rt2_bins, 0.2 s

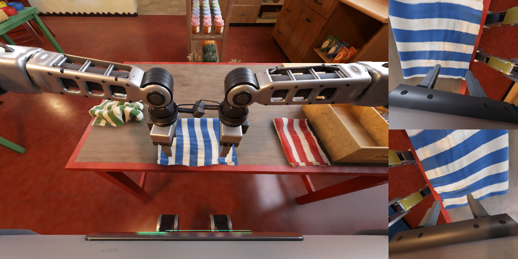R 341 -92 862, -3 0 -100, 99 -11 -3, 64. L 342 74 861, -3 0 -100, -99 11 3, 61. Base. Head 0 54. Camera 113 0 1255, 58 0 -81, 0 -100 0

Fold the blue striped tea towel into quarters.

0 124 132 129 128 126 110 119 138 131 129 128 128 109 124 128 128 128 128 128
